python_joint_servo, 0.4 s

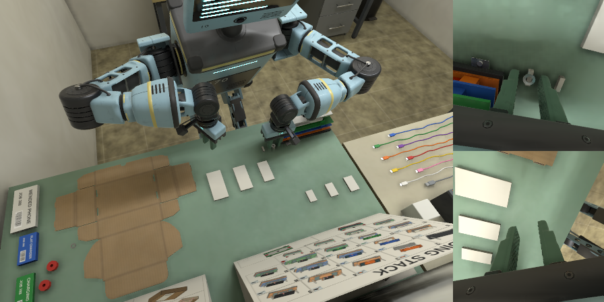R joints 148 47 -101 129 -70 86 -34, 377 -178 136, 0 0 -100, -91 -41 0, 26. L joints 120 27 -93 119 -92 87 -93, 401 72 19, 0 0 -100, -7 -100 0, 26. Torso joints 366. Base. Camera 849 -302 867, -49 19 -85, 37 93 0
right.servo_j([2.575, 0.818, -1.763, 2.254, -1.215, 1.496, -0.599])
right.gripper.move(0.026)
left.servo_j([2.091, 0.479, -1.627, 2.076, -1.599, 1.523, -1.617])
left.gripper.move(0.026)
torso.move(0.366)
base.move(0.000, 0.000, 0.000)

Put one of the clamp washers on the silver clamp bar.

left.servo_j([2.091, 0.479, -1.627, 2.076, -1.599, 1.523, -1.626])
left.gripper.move(0.012)
